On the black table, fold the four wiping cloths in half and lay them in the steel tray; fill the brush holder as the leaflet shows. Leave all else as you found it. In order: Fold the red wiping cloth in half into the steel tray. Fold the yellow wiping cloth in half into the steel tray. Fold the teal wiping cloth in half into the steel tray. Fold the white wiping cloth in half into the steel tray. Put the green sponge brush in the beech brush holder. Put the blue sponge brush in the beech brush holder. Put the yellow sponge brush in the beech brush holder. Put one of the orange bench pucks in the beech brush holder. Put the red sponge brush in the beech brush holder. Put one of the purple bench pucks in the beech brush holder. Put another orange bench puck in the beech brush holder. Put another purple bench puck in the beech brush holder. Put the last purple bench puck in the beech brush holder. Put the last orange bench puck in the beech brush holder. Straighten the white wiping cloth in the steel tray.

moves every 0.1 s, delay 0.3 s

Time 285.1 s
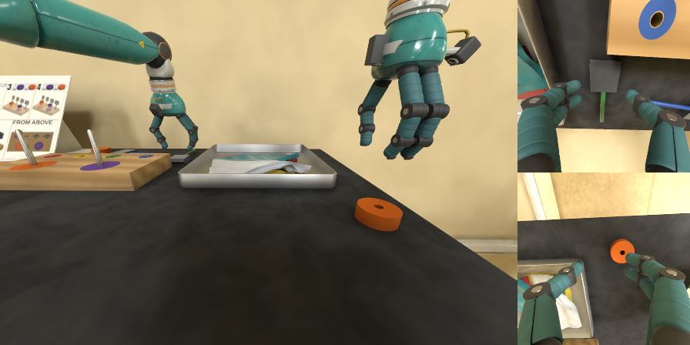C520 R548512314500600500499500400061t500461646i512539647m488539647e614461279 L437524381500598521400500499065t500541646i512459647m488460647e417469297 E500520

L500501501
hold
hold
L500501500
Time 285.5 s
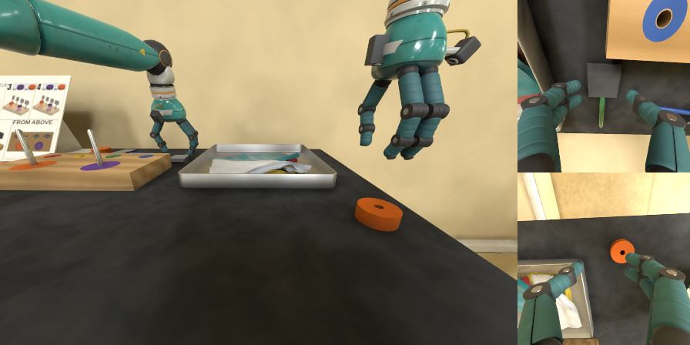C520 R548512314500600500499500400061t500461646i512539647m488539647e614461279 L437527381500598521400500499065t500541646i512459647m488460647e417471297 E500520

L500503500499499500500
L499505500498499500500
L500505500498500500500
L500505500498500500500
L500505500497500500500
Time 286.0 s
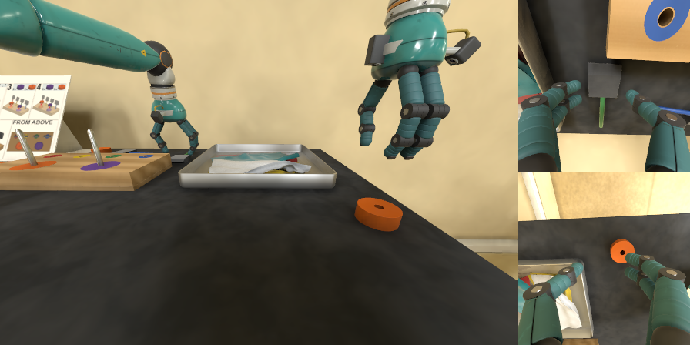C520 R548512314500600500499500400061t500461646i512539647m488539647e614461279 L437528381500598520400500498065t500541646i512459647m488460647e419471298 E500520

L500505500
L501504500499500500500
hold
hold
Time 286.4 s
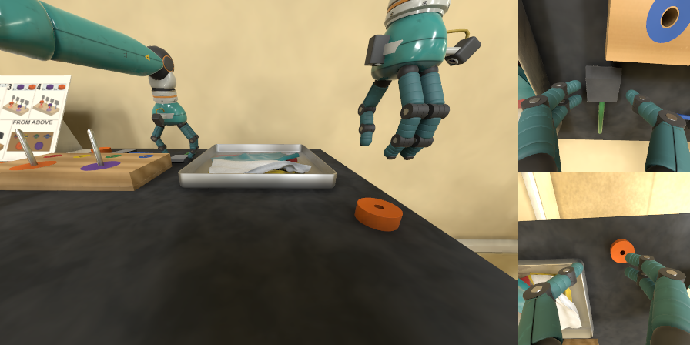C520 R548512314500600500499500400061t500461646i512539647m488539647e614461279 L437531381500599516400500499065t500541646i512459647m488460647e423472299 E500520

hold
L500500500
L500501500
L500502500
L500503500
L500503500
